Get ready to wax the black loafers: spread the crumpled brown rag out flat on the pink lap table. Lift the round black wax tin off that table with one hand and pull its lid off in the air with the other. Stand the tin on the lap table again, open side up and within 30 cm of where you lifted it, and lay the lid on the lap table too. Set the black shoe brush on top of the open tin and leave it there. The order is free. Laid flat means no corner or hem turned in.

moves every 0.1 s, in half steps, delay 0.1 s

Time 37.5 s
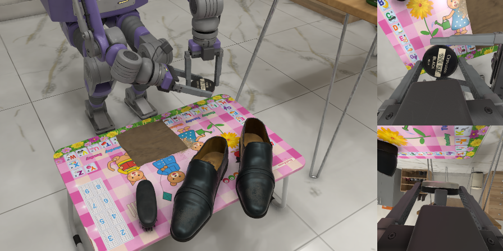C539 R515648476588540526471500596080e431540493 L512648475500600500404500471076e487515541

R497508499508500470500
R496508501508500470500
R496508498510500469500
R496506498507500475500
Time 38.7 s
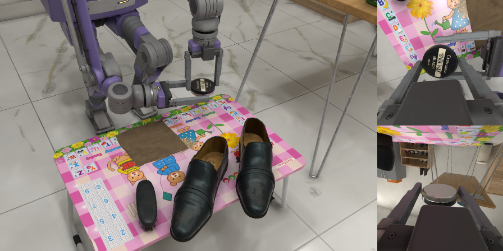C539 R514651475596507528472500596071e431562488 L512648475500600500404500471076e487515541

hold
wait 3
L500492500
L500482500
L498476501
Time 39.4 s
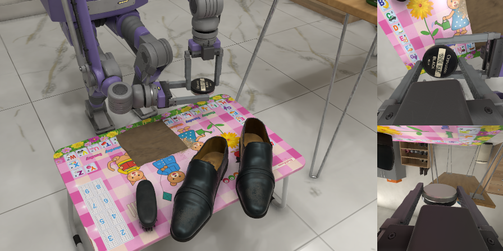C539 R514650475596507528472500596070e431562488 L512647475500600500404500471076e486515541

L501472502
L505464504
L514458510
L540470530
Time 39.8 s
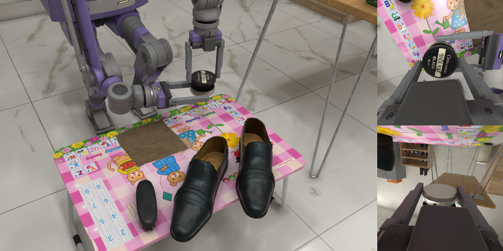C539 R514651475596507528472500596070e431562488 L513640476500600500404500471076e485511544

R500502500499500503500 L566494547
R501512502496500515500 L575528535
R503526501492500527500 L570556510500498500500
R502546499490500531500 L560574485500496500500
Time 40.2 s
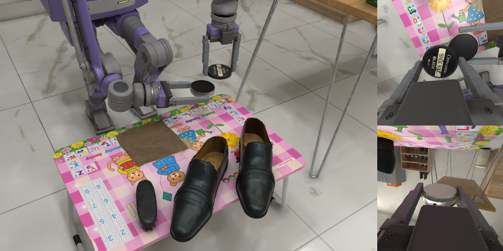C539 R514653475595515528472500596070e431560489 L526641483500600500404500471076e490509548

R500564500490500531500 L550582470500494500500
R500566500492500527500 L546586464
R499558498495500521500 L543584463499496498500
R498544501 L533572470
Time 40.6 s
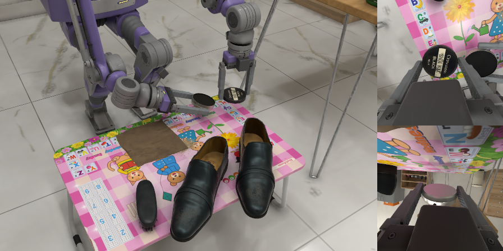C539 R514664475590534527472500596070e433559490 L537657478499600500405499468076e498526540

R498530501499500503500 L522558480500498500500
R500524500 L512544489
R500522500 L505532497
R500512500 L502528499
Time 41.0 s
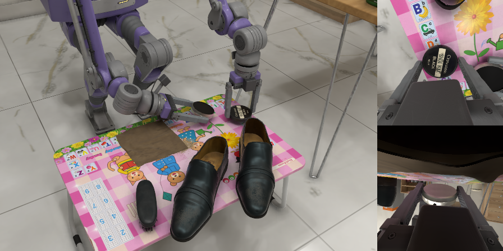C539 R514673475588539526472500596070e433564490 L542672473499600500406499467076e502541536

R500504500 L500526500
L500514500
L500504500
hold
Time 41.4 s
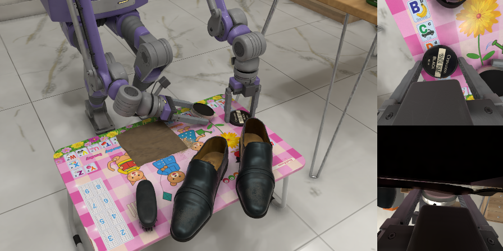C539 R514673475589538526472500596070e433566490 L542676473500600500406500467076e502545535

hold
R500502500498500501510 L500502500500500500510
hold
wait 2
R492492498 L500490500
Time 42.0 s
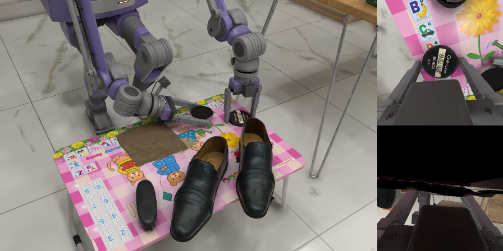C539 R514674475588539526472500596080e433566490 L542676473500600500406500467080e502545535

R475478493 L500472500
R465460488 L504446502
R464440486 L509422506
R466442472490494507500 L523416516
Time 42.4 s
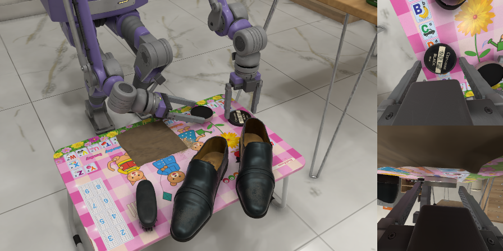C539 R510670474588539526472500596080e431560489 L542671473500600500406500467080e502540536

R469462448473484516500 L545424527
R471482426457478522500 L545448527
R469494412449474525500 L525478515
R467500406446474527500
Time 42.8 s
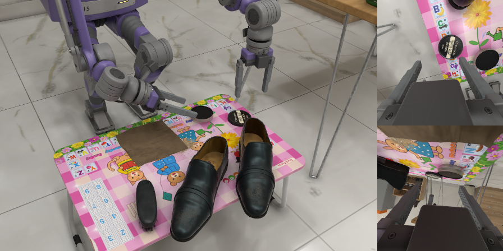C539 R502660463581553526461515591080e426545488 L550654478500600500406499467080e502528542

R467500403446474530500
R469498402446474530500
R468496401444472529500
R466496402448470531500
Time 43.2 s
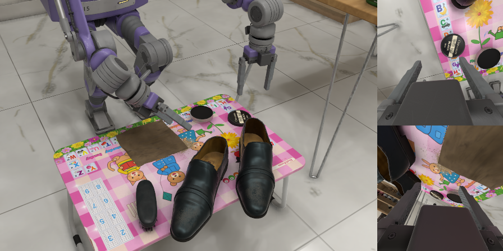C539 R495660442562577514438537569080e424537489 L551653478500600500406500467080e503528542

R465496403454466536500
R466496405458462538500
R467496403461462539500
R467496403461462539500
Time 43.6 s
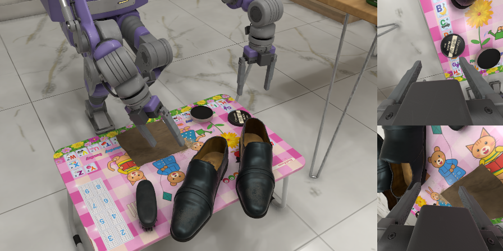C539 R488658421539592498414538535080e424537489 L551653478500600500406500467080e503528542

R467494403461460539500
R469492402461460539500
R468492401461460539500
R477494424470470530500
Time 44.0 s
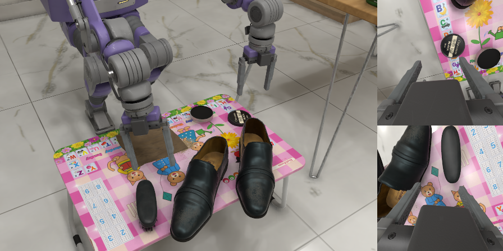C539 R480657399515596478401515498080e425543488 L551653478500600500406500467080e503528542

R491498465486486515500
R500502493
R502502499497500499500
hold
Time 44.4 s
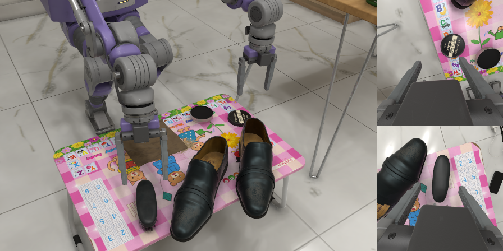C539 R477656389505594467401500483080e426548487 L551653478500600500406500467080e503528542

hold
hold
R501520497
R502538492
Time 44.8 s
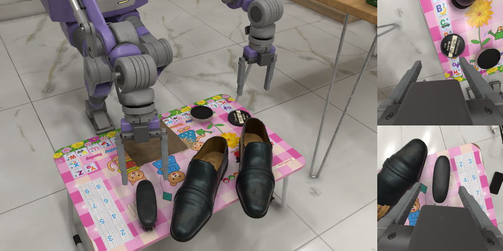C539 R477656389506594466401500483080e426548487 L551653478500600500406500467080e503528542

R502544489
R502544489
R500544490
R500540490
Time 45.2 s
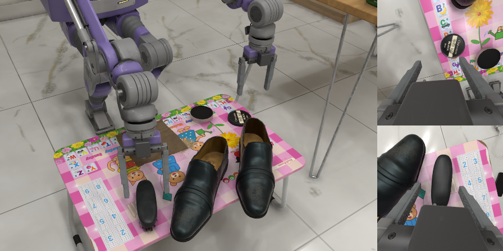C539 R478666386506594466401500483080e427558486 L551653478500600500406500467080e503528542

R501524494
hold
hold
R500500500
R500500500500500500460
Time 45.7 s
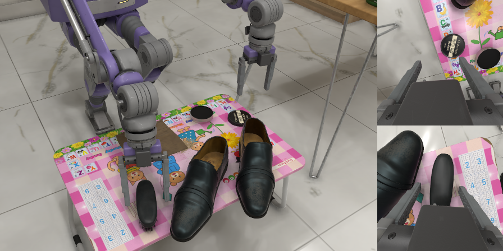C539 R478670385506594466401500483080e426565486 L551653478500600500406500467080e503528542

R500500500500500500460
R500500500500500500460
R500500500500500500460
R500500500500500500470
hold
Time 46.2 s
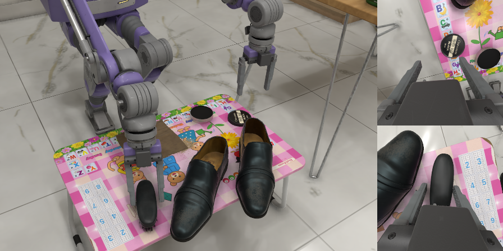C539 R478670385506594466401500483047e426565486 L551653478500600500406500467080e503528542

R500496500
R499482503
R498464508
R498454521
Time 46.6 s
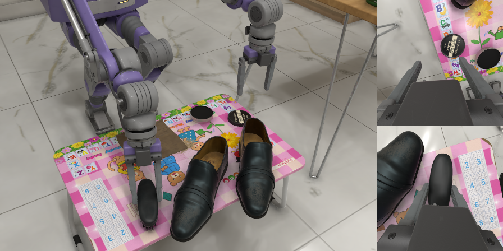C539 R478669386506594466401500483045e426563486 L551653478500600500406500467080e503528542

R495450532
R494448548
R491450557
R493468539
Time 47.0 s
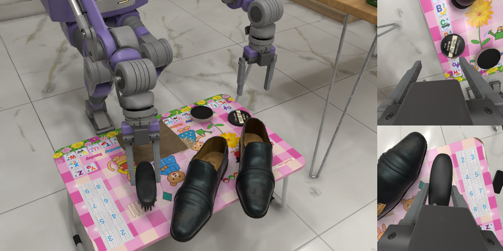C539 R477659391506594466401500483045e426546488 L551653478500600500406500467080e503528542

hold
hold
hold
R520500540500490500500
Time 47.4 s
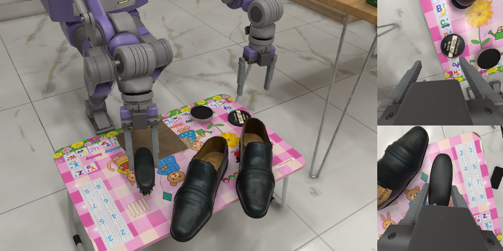C539 R476654398506594466401500483045e426538490 L551653478500600500406500467080e503528542

R538502580500480500500
R547502596500476500500
R546504595501476502500
R545504593501474502500
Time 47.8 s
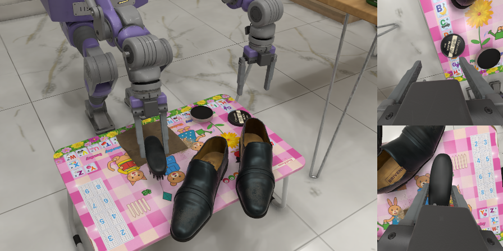C539 R483654411510594467404500471045e429532495 L551653478500600500406500467080e503528542

R545502593500474500500
R544502596502476499500
R546504595502476499500
R546504595500476500500
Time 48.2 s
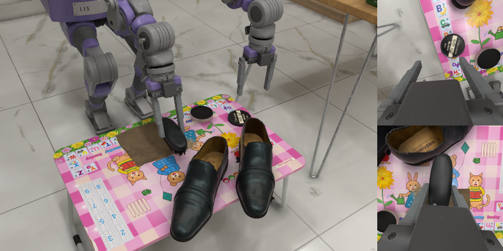C539 R491655430515594469410500456045e432526501 L551653478500600500406500467080e503528542

R546504595500476500500
R544502596501474502500
R543504594503474501500
R545504593502476499500
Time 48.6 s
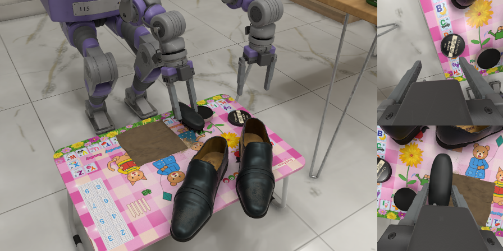C539 R502656454521594473422499438045e437523508 L551653478500600500406500467080e503528542

R544506591500476500500
R533514569500482500500
R518520541500490500500
R508524519
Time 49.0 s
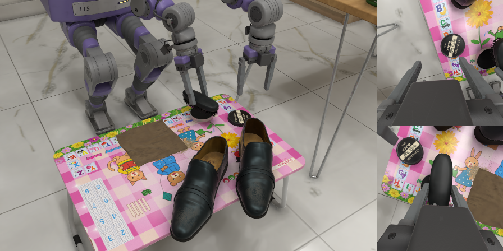C539 R511658472525594477433500426045e442523513 L551653478500600500406500467080e503528542

R503526508502498499500
R501528502
R499524498
R500514500
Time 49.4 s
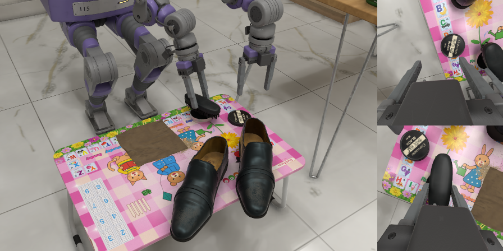C539 R512664475526594478435500424045e444527513 L551653478500600500406500467080e503528542

R500504500
hold
hold
R500500500500500500530
hold
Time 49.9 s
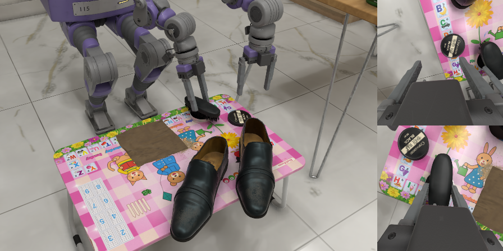C539 R512665475526594478435500424045e445529513 L551653478500600500406500467080e503528542

hold
hold
hold
hold
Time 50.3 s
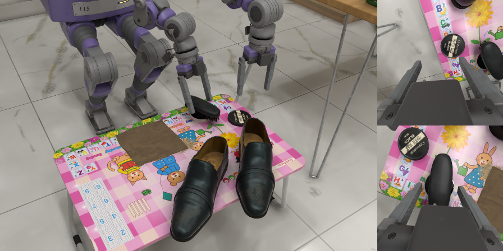C539 R512665475526594478435500424075e445529513 L551653478500600500406500467080e503528542

R498490501
R493472505
R490458510
R488454511
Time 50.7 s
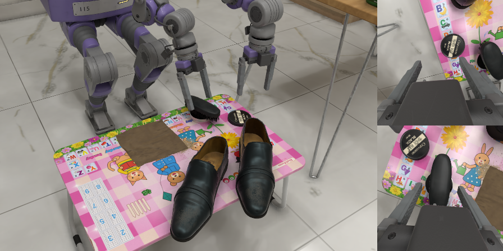C539 R511661476526594478435500424075e444526513 L551653478500600500406500467080e503528542

R481452518
R466450528
R454448539
R445448547
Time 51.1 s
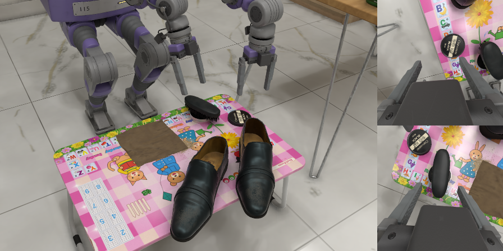C539 R505650481526594478435500424075e438515516 L551653478500600500406500467080e503528542

R441448552
R441448552
R454462539
R478484518
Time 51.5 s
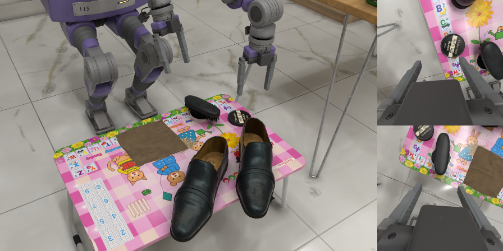C539 R492639492527594478435500424075e429502523 L551653478500600500406500467080e503528542

hold
R503500501
hold
R500500500
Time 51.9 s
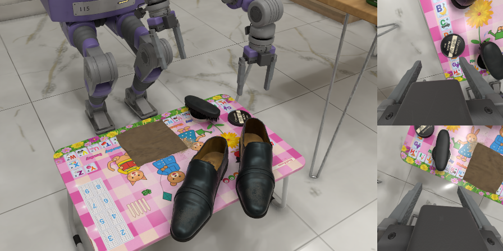C539 R491638493526594478435500424075e426500524 L551653478500600500406500467080e503528542

hold
hold
hold
hold
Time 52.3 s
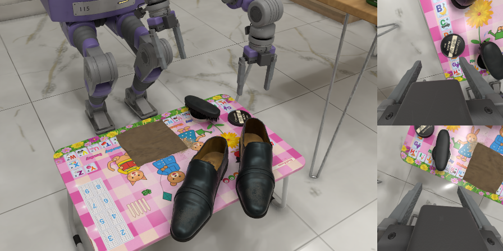C539 R491638493526594478435500424075e426500524 L551653478500600500406500467080e503528542

hold
hold
hold
hold
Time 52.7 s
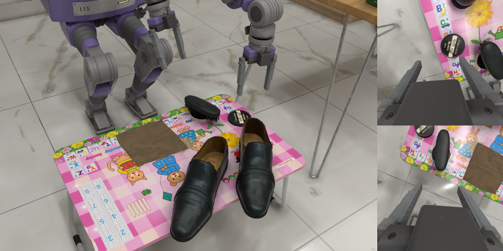C539 R491638493526594478435500424075e426500524 L551653478500600500406500467080e503528542

done
